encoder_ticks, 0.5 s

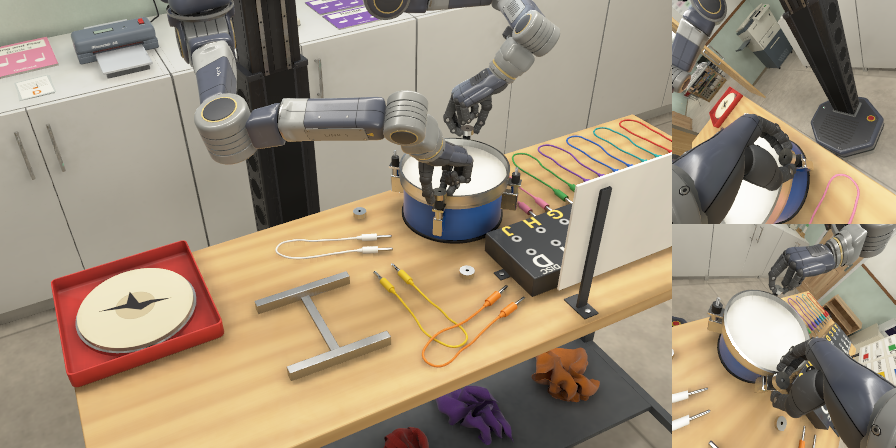R joints 12 82 -78 59 109 -77 -62, 521 40 133, 0 0 -100, -26 96 0, 30, tips 15 24 124, 24 70 125, 6 70 126, -10 40 66, -21 39 60. L joints 66 84 -88 96 122 -93 -89, 366 232 134, 0 -1 -100, 52 85 -1, 19, tips 15 -30 124, 24 -64 125, 6 -65 124, -10 -42 56, -22 -42 51. Torso joints 596. Base. Camera 1361 -614 866, -71 37 -60, 50 86 -6
2185,2976,1161,2718,3283,1168,1341,30,15,24,124,24,70,125,6,70,126,-10,40,66,-21,39,60,2795,3006,1051,3143,3435,995,1031,19,15,-30,124,24,-64,125,6,-65,124,-10,-42,56,-22,-42,51,596,0,0,2048

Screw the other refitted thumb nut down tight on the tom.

2038,3006,1178,2469,3323,941,972,30,15,25,124,24,70,125,6,69,126,-10,40,66,-22,39,59,2667,3060,1007,3080,3452,874,787,4,15,-45,120,23,-57,123,6,-58,122,-10,-42,57,-22,-42,50,596,0,0,2048
